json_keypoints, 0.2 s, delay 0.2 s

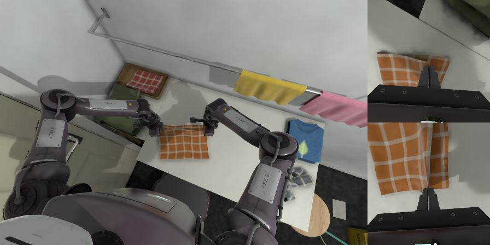R 478 -112 63, -7 11 -99, 97 24 -4, 3. L 419 151 64, -3 -5 -100, 97 24 -4, 2. Base. Camera 215 -129 988, 29 16 -94, 23 -97 -9
{"right": {"points": [486.3, -125.1, 181.5, 466.8, -114.5, 63.0, 488.8, -109.1, 62.1]}, "left": {"points": [422.4, 157.1, 184.2, 429.4, 153.8, 63.9, 408.0, 148.6, 64.8]}, "base": [0.0, 0.0, 0.000]}

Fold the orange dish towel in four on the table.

{"right": {"points": [510.1, -119.7, 162.9, 488.0, -109.5, 44.7, 512.2, -103.7, 43.3]}, "left": {"points": [446.6, 164.5, 165.1, 453.5, 161.3, 44.8, 429.7, 155.6, 46.0]}, "base": [0.0, 0.2, 0.000]}
